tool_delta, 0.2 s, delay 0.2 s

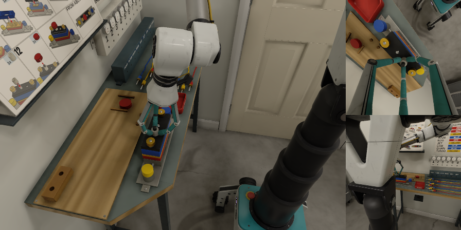R -67 554 476, -19 98 7, 12 10 -99, 17, tips 0 -13 199, 13 8 200, -14 8 200. Base. Camera 663, -2 72 69, 100 3 0

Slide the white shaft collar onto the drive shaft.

R499499498500500500506t500496500i503501499m497502499 B500500500
